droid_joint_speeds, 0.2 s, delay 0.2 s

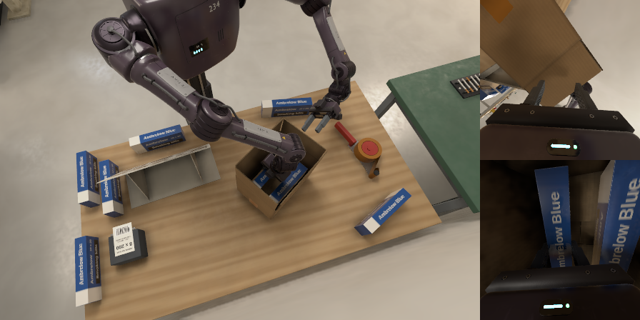R joints 73 -11 -127 41 -65 24 -130, 464 6 95, -26 -4 -97, 95 14 -26, 43. L joints 18 59 -46 80 -34 57 159, 468 206 244, 23 -97 -10, 70 10 71, 60. Torso joints 919. Base. Camera 673 -290 1069, -31 22 -92, 63 78 -3

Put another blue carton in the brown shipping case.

[0.00, 0.00, 0.00, 0.00, 0.00, 0.00, 0.00, 0.49, 0.00, 0.00, 0.00, 0.00, 0.00, 0.00, 0.00, 0.45, 0.000, 0.000, 0.000, 0.00]
